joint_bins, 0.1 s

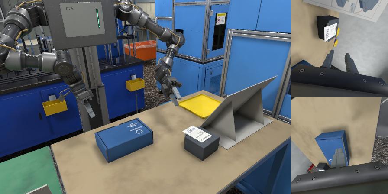R joints 69 26 -100 114 -61 -41 70, 450 -94 168, 30 23 -93, -94 -7 -32, 0. L joints 36 53 -89 103 38 -33 -27, 580 310 194, 92 -14 -36, 37 4 93, 35. Torso joints 927. Base. Camera 1286 -210 633, -81 39 -43, 45 89 -4

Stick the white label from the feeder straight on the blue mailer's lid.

128 128 128 128 128 128 128 0 120 119 129 105 147 148 127 81 128 128 128 128
